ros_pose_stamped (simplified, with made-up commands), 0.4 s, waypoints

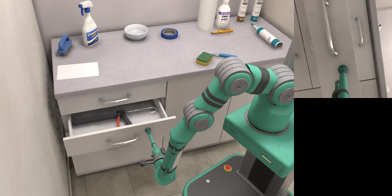R 324 -471 594, -30 -95 0, 0 0 100, 40. Camera 925 406 1713, -43 -63 -65, -83 56 1
pose: {position: {x: 0.3237, y: -0.4706, z: 0.5939}, orientation: {x: 0.699, y: -0.108, z: -0.110, w: 0.698}}
gripper: {position: 0.0400}

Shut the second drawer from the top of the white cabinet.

pose: {position: {x: 0.2951, y: -0.5591, z: 0.5938}, orientation: {x: 0.700, y: -0.108, z: -0.110, w: 0.698}}
